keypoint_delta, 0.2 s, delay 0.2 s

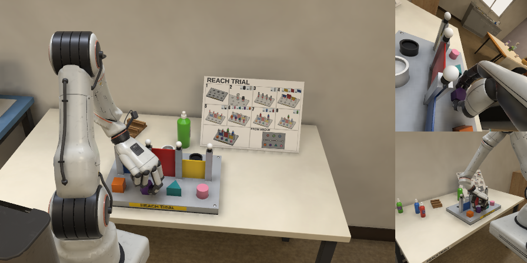R -159 918 1026, 1 100 3, 83 1 -56, 34, tips 21 37 176, 34 91 178, 9 92 177, -15 61 79, -31 59 72. Base. Camera 1736, 1 56 83, 100 -2 0

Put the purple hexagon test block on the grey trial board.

R500502500497499503504499498t500499500i500502500m500501500r500500500l501499500 B500500500
